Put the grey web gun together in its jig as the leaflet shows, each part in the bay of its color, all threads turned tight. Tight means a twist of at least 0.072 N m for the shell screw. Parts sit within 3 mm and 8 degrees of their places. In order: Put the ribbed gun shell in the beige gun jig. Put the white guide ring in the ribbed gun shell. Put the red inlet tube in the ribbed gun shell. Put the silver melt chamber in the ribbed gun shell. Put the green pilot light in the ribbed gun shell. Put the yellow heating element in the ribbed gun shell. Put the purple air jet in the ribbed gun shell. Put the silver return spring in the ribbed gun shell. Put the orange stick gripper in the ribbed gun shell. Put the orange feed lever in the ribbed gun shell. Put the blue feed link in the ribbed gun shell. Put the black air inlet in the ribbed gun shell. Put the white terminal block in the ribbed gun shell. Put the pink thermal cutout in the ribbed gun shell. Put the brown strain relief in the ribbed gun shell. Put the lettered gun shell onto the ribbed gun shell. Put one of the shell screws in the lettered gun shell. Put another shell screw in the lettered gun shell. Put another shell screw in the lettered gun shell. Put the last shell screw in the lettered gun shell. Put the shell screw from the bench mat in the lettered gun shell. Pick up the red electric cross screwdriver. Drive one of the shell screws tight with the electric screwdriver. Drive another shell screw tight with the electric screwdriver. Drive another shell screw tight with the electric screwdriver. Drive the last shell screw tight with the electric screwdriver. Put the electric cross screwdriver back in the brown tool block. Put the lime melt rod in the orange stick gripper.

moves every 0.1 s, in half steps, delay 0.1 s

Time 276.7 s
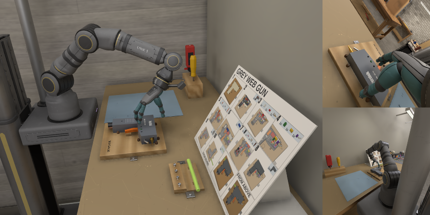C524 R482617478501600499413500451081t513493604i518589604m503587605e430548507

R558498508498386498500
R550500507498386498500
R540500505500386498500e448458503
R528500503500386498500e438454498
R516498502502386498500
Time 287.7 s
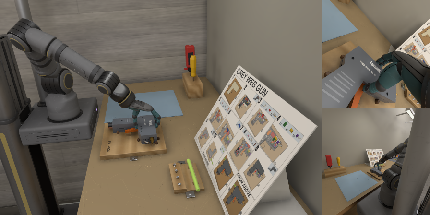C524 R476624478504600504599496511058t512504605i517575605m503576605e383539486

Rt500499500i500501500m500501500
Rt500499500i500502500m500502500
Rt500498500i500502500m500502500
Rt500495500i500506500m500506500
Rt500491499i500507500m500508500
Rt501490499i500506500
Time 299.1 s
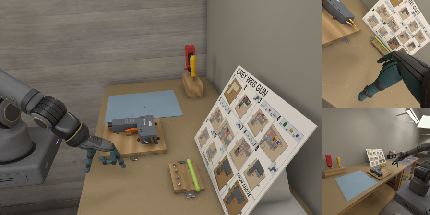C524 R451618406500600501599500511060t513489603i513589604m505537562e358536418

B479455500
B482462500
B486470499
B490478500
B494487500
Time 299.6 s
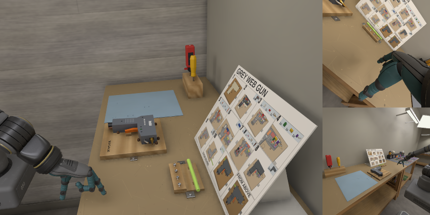C524 R442618382500600502599500511060t513489603i513589604m505537562e350536394

hold
hold
hold
hold
hold
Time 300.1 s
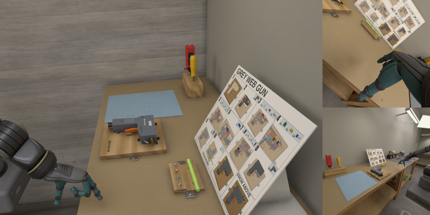C524 R442618379500600501599500511060t513489603i513589604m505537562e349536391

R525494519500500498500t500503501i500492501
R553488543t500508501i500486494
R586482568500500496500t500511497i500485489
R608478585500500494500t500511492i500489487
R623478597500500492500t500511487i500491492
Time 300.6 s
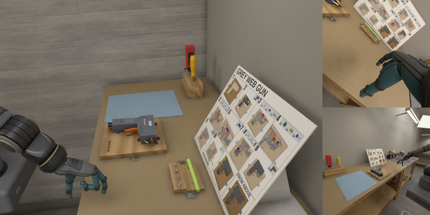C524 R448617384501600501599499511045t513497604i513574599m505537562e354535393

R627484600500500492500t500510489i501490497
R629494602500500492500t500512493i501490499
R629504604500500492500t500510497i501489500
R627516604500500492500t501510499i500495500
R625526603500500492500t501510500i500496500
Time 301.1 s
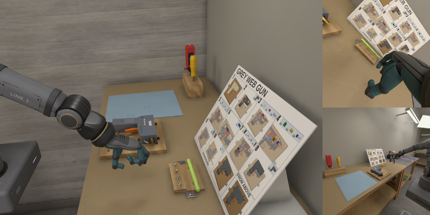C524 R474614404505600502599494511021t513514591i514559592m505537562e375537399

R617538595i500498500
R604546583498500494500t500497499i501495498m500500499
R574556558t500496500i500499500m500501500
R541560533t500501499m500500501
R516546512t501503500m500500501
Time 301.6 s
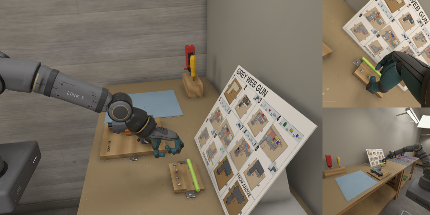C524 R498622423509600501599491511012t514520590i515553591m505537562e396548409

Rt501504500
Rt500504499i501495498m500500499
Rt500502500i500499500
Ri500501500
hold
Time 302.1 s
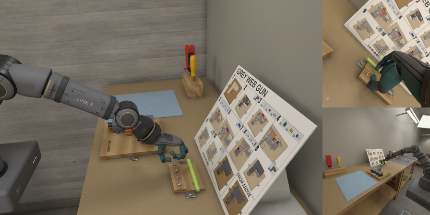C524 R500627424510600501599490511007t515525590i515552591m505537562e399551411

R500506502m500500501
R502518506502500498500
R504528508
R502534508
R502528504
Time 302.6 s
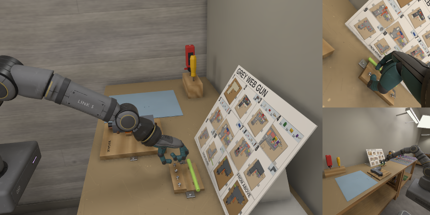C524 R500630425510599501599489511008t515525590i515555591m505537563e400551411

hold
Rt500505500i500495500
R500504500
hold
R500504500i500495500
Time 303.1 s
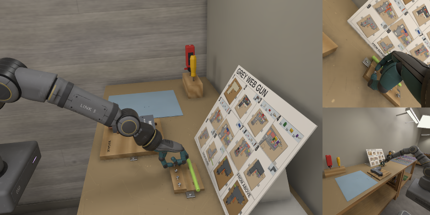C524 R500633426511599502599489511003t514528590i515551592m505537563e401553412

Ri500495500
Rt500496501i500499500
Rt500497500m500500499
hold
Rt500499501i500499500m500500498
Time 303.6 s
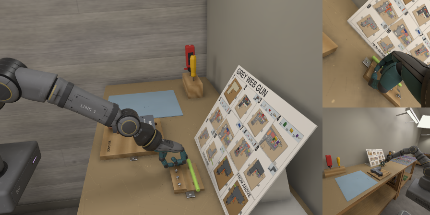C524 R500633426511599502599489511001t514529590i515548592m505537563e401553412

hold
hold
R500494500
R500486500
R500478500
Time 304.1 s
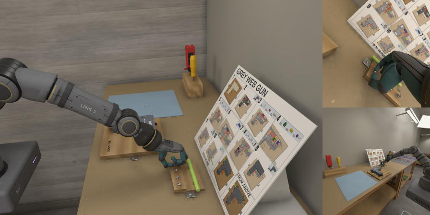C524 R500633426511599502599489511001t514529590i515548592m505537561e401553412

R500474498t500501500i500499499
R500474498
R500476498
R500482500i500499500
hold
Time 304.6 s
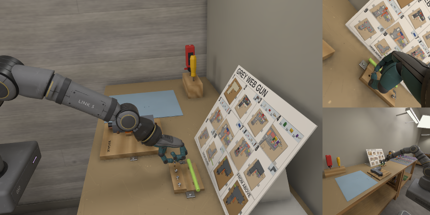C524 R500629426511599502599489511001t514528590i515547591m505537561e399551411

R500496500
hold
hold
R500474500
R494452506
R477442527
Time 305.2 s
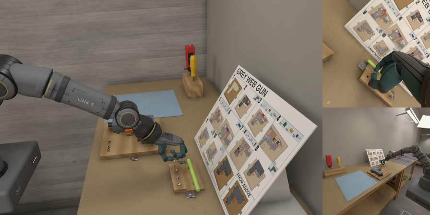C524 R500627426511599502599489511001t514528590i515547592m505537561e399550411

R455448551
R436460574
R426468588
R421476592498500502500
R421480594e441458554
